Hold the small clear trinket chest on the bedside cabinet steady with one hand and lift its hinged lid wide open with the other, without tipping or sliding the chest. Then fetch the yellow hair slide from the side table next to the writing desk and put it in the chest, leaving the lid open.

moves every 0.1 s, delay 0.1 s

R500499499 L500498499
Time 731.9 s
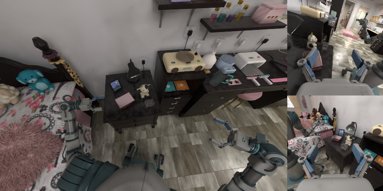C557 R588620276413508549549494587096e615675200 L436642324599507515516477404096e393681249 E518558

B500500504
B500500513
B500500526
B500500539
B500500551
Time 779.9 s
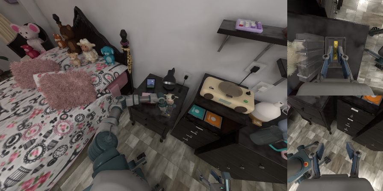C551 R588666247503577564600500496066e582673148 L559702356538591483460500409014e459649349 E557552

hold
L500497500
L499494500501500501500
L499486499
L499478499
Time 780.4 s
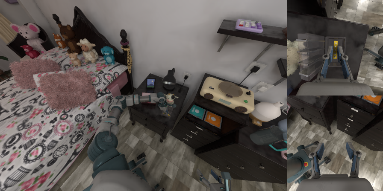C551 R588666247503577564600500496066e582673148 L558701356537591484460500409014e459649349 E557552

L498468500
L496461501500500500526
L491453503
L487450505
L487458504
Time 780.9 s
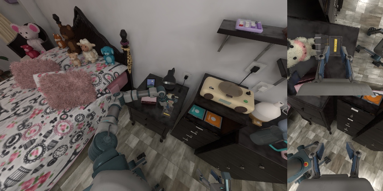C551 R588666247503576564600500496066e581673148 L555681357538591484460501408040e457642352 E557552

L490469503499500500500
L494483502
hold
hold
hold
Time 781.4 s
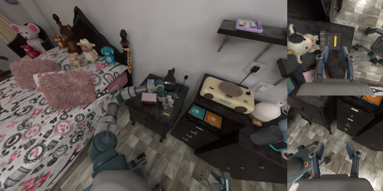C551 R588666247503577564600500496066e582673148 L552671359537591484460500408040e454637353 E557552

hold
hold
hold
hold
hold
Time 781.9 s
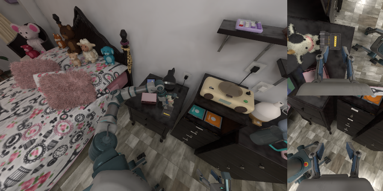C551 R588666247503577564600500496066e582673148 L552671359537591484460500408040e454637353 E557552

hold
hold
hold
hold
hold
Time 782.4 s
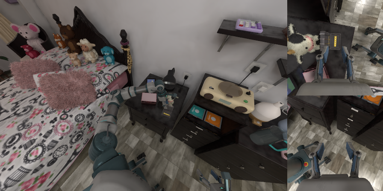C551 R588666247503577564600500496066e582673148 L552671359537591484460500408040e454637353 E557552

hold
hold
hold
